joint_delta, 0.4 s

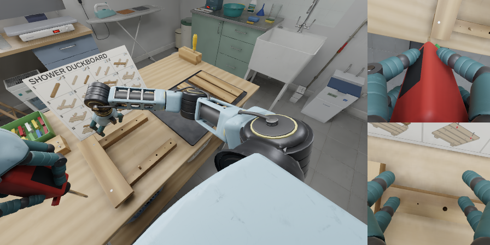R joints 62 22 -63 82 -132 82 -50, 606 -80 72, 38 8 -92, 19 -98 -1, 78, tips 19 -47 131, 19 47 131, -19 47 131, -19 -47 132. L joints 111 34 -77 118 -62 103 10, 331 76 300, 0 0 -100, 20 -98 0, 16, tips 21 16 129, 19 -17 130, -19 -16 129, -19 18 130. Torso joints 739. Base. Head -46 52. Camera 108 -54 553, 43 -44 -78, -71 -70 0

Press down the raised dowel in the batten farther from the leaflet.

R511495494503493516506501t500501500i500500500m500500500r500500499 L500500500500501500500485t498470482i500544469m500545459r500456469 B500500500
